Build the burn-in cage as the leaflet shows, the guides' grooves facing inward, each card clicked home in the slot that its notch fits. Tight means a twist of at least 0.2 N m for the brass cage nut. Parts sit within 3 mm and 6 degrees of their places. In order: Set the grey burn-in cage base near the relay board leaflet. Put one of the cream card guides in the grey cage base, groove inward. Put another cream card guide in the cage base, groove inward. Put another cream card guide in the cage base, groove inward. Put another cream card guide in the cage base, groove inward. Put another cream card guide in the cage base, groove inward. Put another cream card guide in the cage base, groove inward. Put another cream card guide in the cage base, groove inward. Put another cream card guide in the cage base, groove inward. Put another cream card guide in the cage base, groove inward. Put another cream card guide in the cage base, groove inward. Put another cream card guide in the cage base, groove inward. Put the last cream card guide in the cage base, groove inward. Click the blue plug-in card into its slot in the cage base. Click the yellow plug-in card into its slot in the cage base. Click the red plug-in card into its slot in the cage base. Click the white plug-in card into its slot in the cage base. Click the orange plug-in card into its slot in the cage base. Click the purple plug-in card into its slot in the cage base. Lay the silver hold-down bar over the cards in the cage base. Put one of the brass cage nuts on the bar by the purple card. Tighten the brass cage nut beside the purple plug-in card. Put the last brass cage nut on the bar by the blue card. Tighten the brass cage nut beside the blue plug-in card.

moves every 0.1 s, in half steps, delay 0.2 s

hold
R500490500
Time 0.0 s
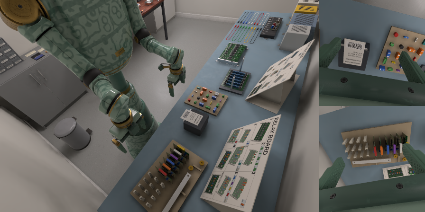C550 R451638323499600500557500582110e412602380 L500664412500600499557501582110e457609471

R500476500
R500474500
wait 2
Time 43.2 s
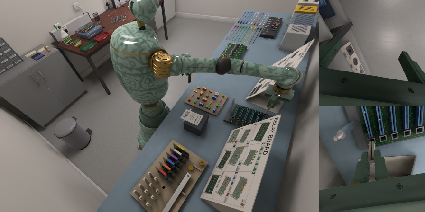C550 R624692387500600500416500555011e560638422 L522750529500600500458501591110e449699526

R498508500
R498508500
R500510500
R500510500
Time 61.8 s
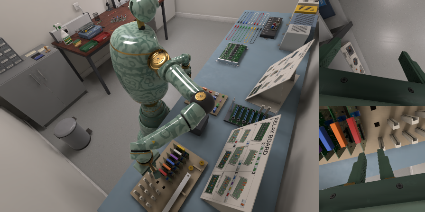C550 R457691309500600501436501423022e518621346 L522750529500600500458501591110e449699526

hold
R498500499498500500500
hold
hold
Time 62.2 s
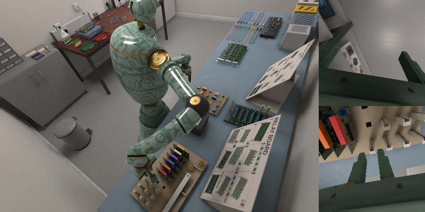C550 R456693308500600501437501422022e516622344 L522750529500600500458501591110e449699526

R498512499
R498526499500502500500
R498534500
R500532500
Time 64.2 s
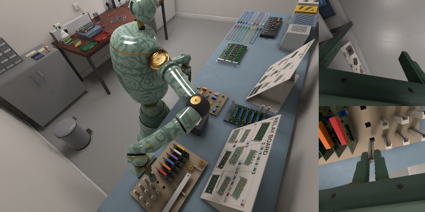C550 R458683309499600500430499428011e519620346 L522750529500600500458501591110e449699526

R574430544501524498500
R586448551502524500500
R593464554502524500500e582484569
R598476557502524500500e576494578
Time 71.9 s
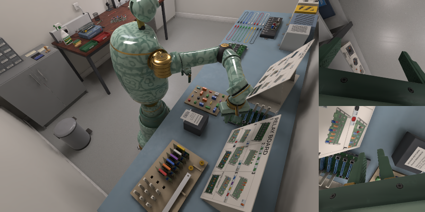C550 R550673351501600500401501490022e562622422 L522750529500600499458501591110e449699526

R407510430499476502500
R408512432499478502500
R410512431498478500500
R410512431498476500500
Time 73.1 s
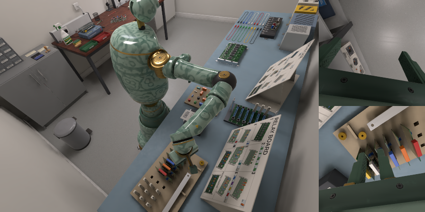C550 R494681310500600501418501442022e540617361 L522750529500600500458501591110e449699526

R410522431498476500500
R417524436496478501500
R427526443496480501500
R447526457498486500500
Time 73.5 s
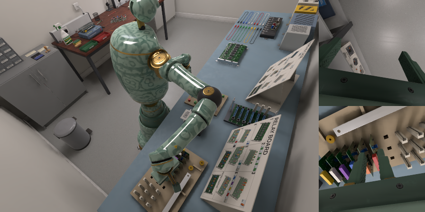C550 R475686296500600502429501429022e521621347 L522750529500600499458501591110e449699526

R467526473498492500500
R484518485
R494506493
hold
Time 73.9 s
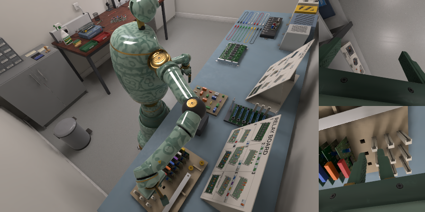C550 R466692289500600501436501423022e511624342 L522750529500600500458501591110e449699526

hold
R500512500
R502526500498498500500
R502532500
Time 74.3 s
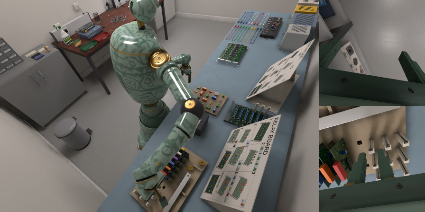C550 R465694288500600501436500423022e511624342 L522750529500600500458501591110e449699526

R500532500
R498524500
R500514500
hold
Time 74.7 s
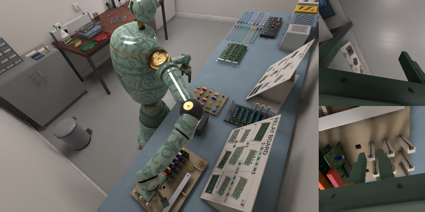C550 R465700288500600500437500423022e510625342 L522750529500600500458501591110e449699526

hold
hold
R498500500500500500485
hold
hold
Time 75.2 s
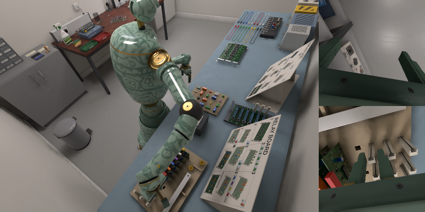C550 R465701288500600500437500423011e510625342 L522750529500600500458501591110e449699526

hold
R500488500500500500495
R500470500
R505442505500504500500
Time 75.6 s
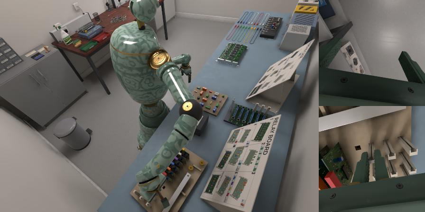C550 R465701288500600500437500423011e510625342 L522750529500600500458501591110e449699526

R513414511500512500500
R531408526500520500500
R553420543500524498500
R571438557501526498500
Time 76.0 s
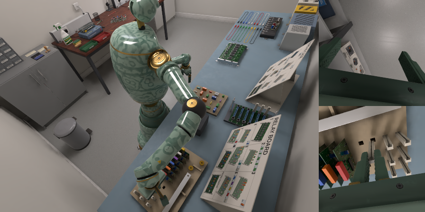C550 R467687290499600499432499427011e517622345 L522750529500600500458501591110e449699526

R581454565502526500500
R584468568502526500500
R587480572502524500500
R587486572502524500500e574502577
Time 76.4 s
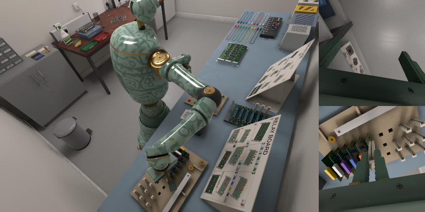C550 R483675302500600499420499440011e535618357 L522750529500600500458501591110e449699526

R587492572502526500500e569506584
R587496574502526500500e562508588
R589498573502526500500
R589502573502526500500
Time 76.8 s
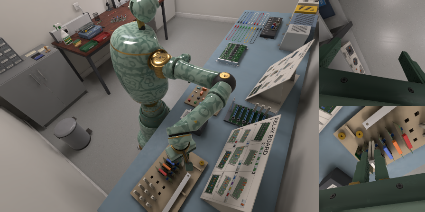C550 R501672317500600499410499456011e550618375 L522750529500600500458501591110e449699526

R587504574504526499500
R587506574502526500500
R589508571502526500500
R587510572501524498500
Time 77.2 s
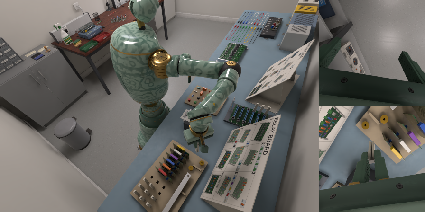C550 R520672332499600499403499474011e560623397 L522750529500600500458501591110e449699526

R587510572501524498500e507540599
R587510572502526500500
R589512571502526500500
R589512571502526500500
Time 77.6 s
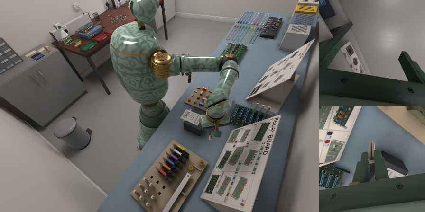C550 R539674347500600499400500492011e562631418 L522750529500600500458501591110e449699526

R589512571502526500500
R587514572501524498500
R587514572500524498500
R589514571500526500500
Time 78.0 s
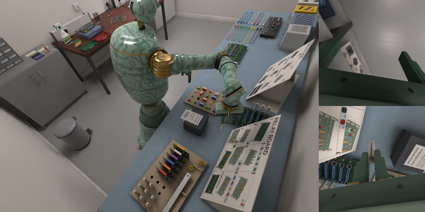C550 R557677362499600500401499511011e558639435 L522750529500600500458501591110e449699526

R589516571502526500500
R587518572501526498500
R587518572501524498500e481526523
R587520572502524500500e485520514
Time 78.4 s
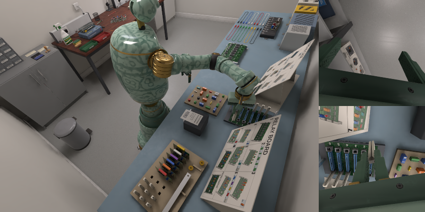C550 R576680377499600499404499529011e553647443 L522750529500600500458501591110e449699526

R587522570502526500500e490514509
R581526565500524498500e492520500
R571528557500522498500
R551528543501516498500
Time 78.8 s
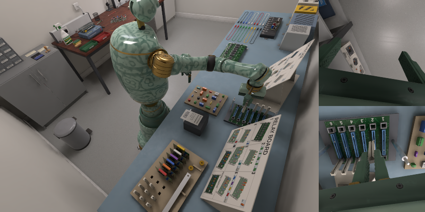C550 R594685391499600500411499546011e550651445 L522750529500600500458501591110e449699526

R531526526501510498500
R515520513
hold
hold
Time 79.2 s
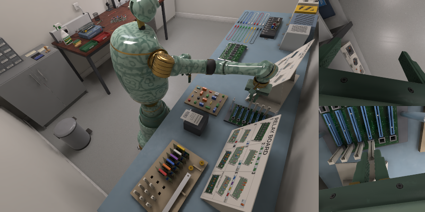C550 R604691399499600499417500555011e549656442 L522750529500600500458501591110e449699526

hold
R500500500
hold
R500502500500500502500
R501506498
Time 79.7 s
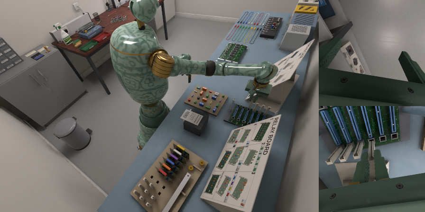C550 R604692400500600500416500555011e549657442 L522750529500600500458501591110e449699526

R501508498500500502500
R500508498
R500508500
R500508500
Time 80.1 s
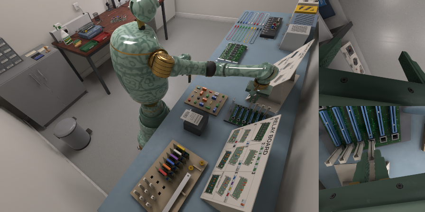C550 R605694399498600500417499555011e549657441 L522750529500600500458501591110e449699526

R500510500
R498510500
R500510500
R500510500
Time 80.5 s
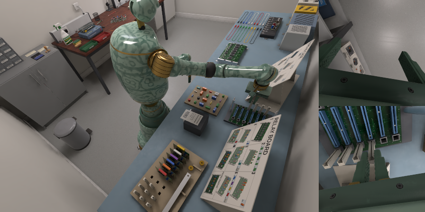C550 R605696399498600500417499555011e548659440 L522750529500600500458501591110e449699526

R498510500
R498508500
R500504500
hold
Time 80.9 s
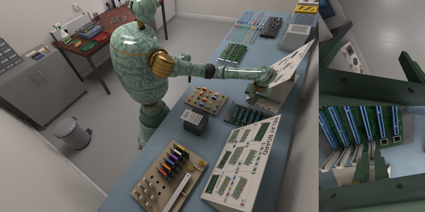C550 R605698399498600500417499555011e548661440 L522750529500600500458501591110e449699526

hold
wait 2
R500500500500500500511
hold
hold
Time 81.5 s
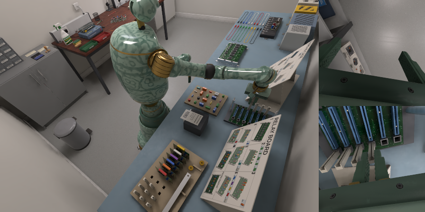C550 R605698399498600500417499555017e548661439 L522750529500600500458501591110e449699526

hold
R498488499
R498466499
R488448493500496500500
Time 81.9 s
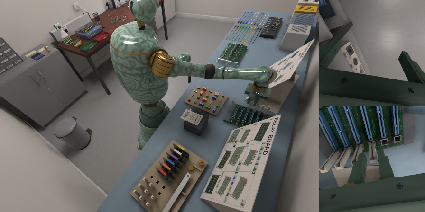C550 R605698399498600500416499555022e548660440 L522750529500600500458501591110e449699526

R466442477500488500500
R443452458500480500500
R423468444500476500500
R413482436498476500500
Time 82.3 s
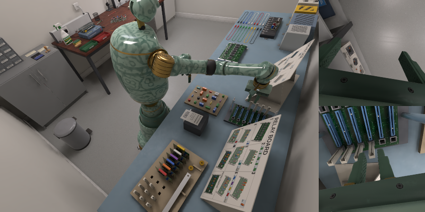C550 R598687395499600500412499548022e550652445 L522750529500600500458501591110e449699526

R409488435499476502500
R409490435499474502500
R409494435500474502500
R409496435500474500500
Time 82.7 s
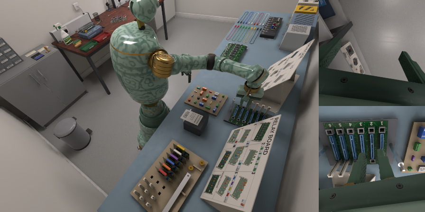C550 R582684383499600500406499534022e552646446 L522750529500600500458501591110e449699526

R408496433498474500500
R408496433499474502500
R410498433499476502500
R410498433498476500500
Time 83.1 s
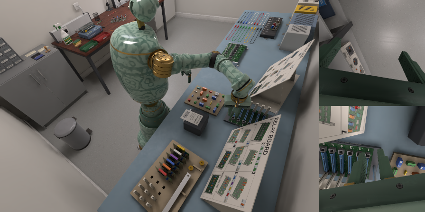C550 R561683368499600500401499513022e556640440 L522750529500600499458501591110e449699526

R408498433498474500500
R409500435500474500500
R408500433500474502500
R410500433499476502500
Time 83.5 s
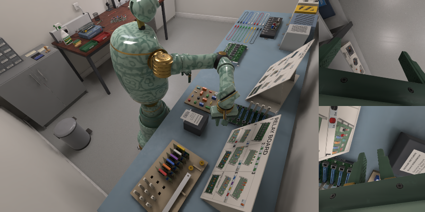C550 R542683355500600500400500494022e561634424 L522750529500600499458501591110e449699526

R410500433498476500500
R410502435498474500500
R410502435498474500500e480486392
R410500435498476500500e473488393
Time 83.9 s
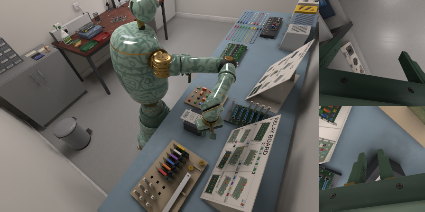C550 R525683342500600500402500478022e561629403 L522750529500600499458501591110e449699526

R409500435498476500500e464486393
R410502435500474500500
R410504435499474502500
R410504433499476502500
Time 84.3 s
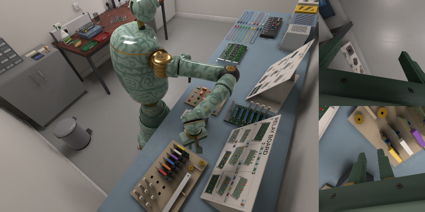C550 R504684327500600500409500458022e553625380 L522750529500600499458501591110e449699526

R410504435498476500500
R410506435498474500500
R410506435498474500500
R410510435498476500500
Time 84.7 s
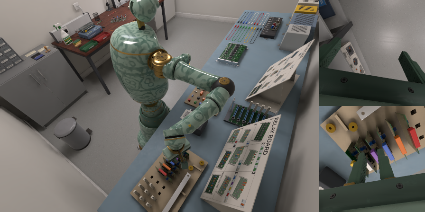C550 R485685314500600500419500442022e540623361 L522750529500600499458501591110e449699526

R410512435498476500500
R417516437498476500500
R427518445498480500500
R447520459498486500500
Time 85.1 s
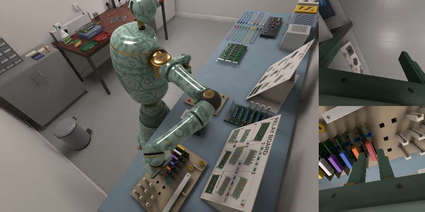C550 R468687302500600500429500429022e521623347 L522750529500600499458501591110e449699526

R467522475498492500500
R485518487498496500500
hold
R500500498
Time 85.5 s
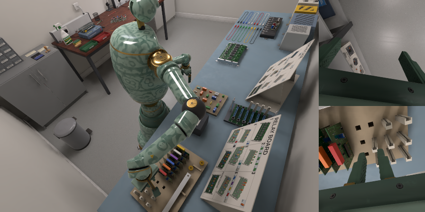C550 R458692295500600500436500423022e511624342 L522750529500600500458501591110e449699526

hold
hold
R498512500
R498526500
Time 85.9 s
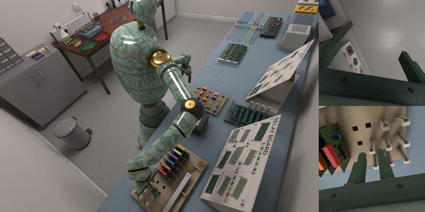C550 R458692294500600500436500423022e511624342 L522750529500600500458501591110e449699526

R498534500502500500500
R500532500
R500522500
R498514500
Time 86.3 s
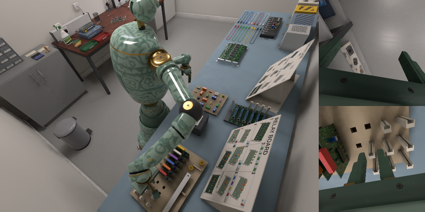C550 R458699294500600501436501423022e509624342 L522750529500600500458501591110e449699526

hold
R500502500
hold
R500500500500500500486
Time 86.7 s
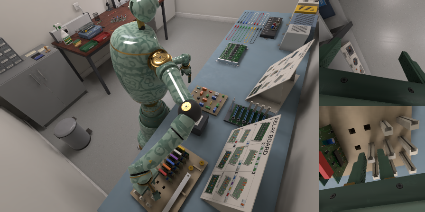C550 R458701294500600501436500423022e508625342 L522750529500600500458501591110e449699526

hold
hold
R500498500500500500495
R500488500
R500468500
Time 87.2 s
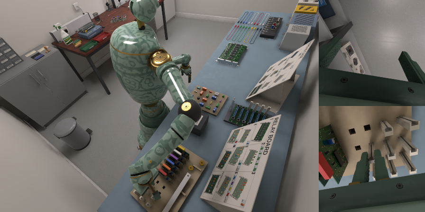C550 R458701294500600501436500423011e508625342 L522750529500600500458501591110e449699526

R503440503500504500500
R508410508500512500500
R525400519500520500500
R543406535500524500500
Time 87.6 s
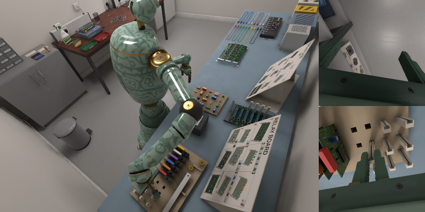C550 R459689295500600500433500425011e512623343 L522750529500600500458501591110e449699526

R563424549500526500500
R576444560502526500500
R584464566501524498500e581512557
R588478569501524498500
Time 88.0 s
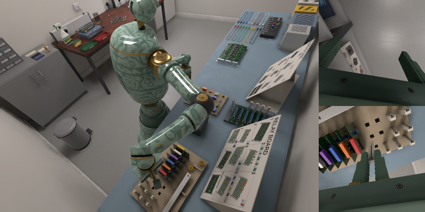C550 R469674303499600499422499437011e527623351 L522750529500600500458501591110e449699526

R591490573502526500500
R591498573502526500500
R589504573502526500500
R589508573501526498500e559526593
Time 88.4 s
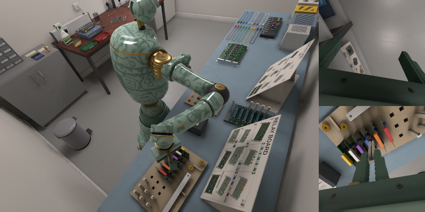C550 R490670319499600499411499454011e545626367 L522750529500600500458501591110e449699526

R591510573501526498500e553532601
R591512571504526499500e545532604
R589512571504524499500e536530607
R589512573502524500500e524534609
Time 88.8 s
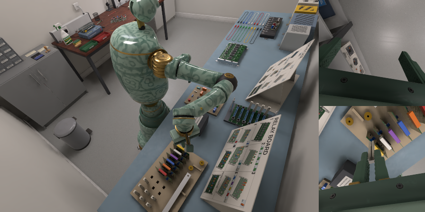C550 R507671332499600499405499469011e556632388 L522750529500600500458501591110e449699526

R591512573501526498500
R589512571501526498500
R589512571502526500500
R591512571502526500500e492524605
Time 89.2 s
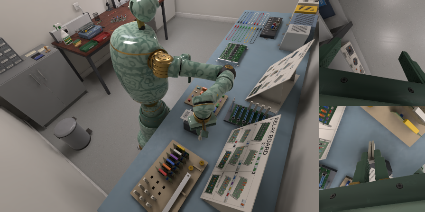C550 R528674349500600500401500490011e560640411 L522750529500600500458501591110e449698526

R589512571502526500500e487512600
R591512573502524500500e481508595
R589512571501524498500e477508584
R588512569500524498500e474510574
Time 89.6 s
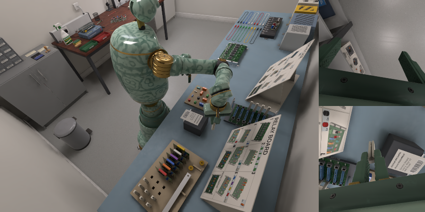C550 R545676362499600500400499507011e557644433 L522750529500600500458501591110e449698526

R588514569500526500500e474510564
R589514571502526500500e476510553
R589516571501524498500e474518539
R588518569500524498500e478522528
